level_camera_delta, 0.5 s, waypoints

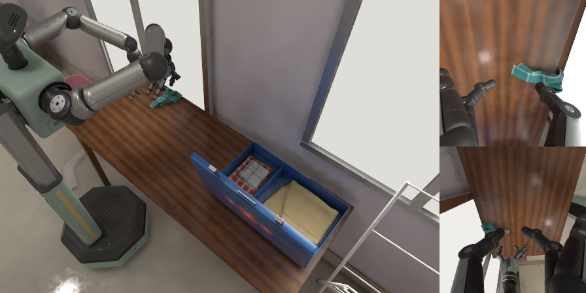R -253 1094 1180, -5 100 4, -65 -1 -76, 28, tips 0 -24 145, 23 102 129, 0 22 146, -23 102 129. L -436 1312 1392, 2 100 2, 69 -3 73, 69, tips 0 50 145, 23 -102 129, 0 -37 147, -23 -102 129. Base. Camera 1452, 0 80 60, 100 0 0

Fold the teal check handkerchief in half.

R500500500500500500501t500500500i500501500m500501500r500501500 L509529503501515498468t500483500i500500500m500515500r500500500 B500500500
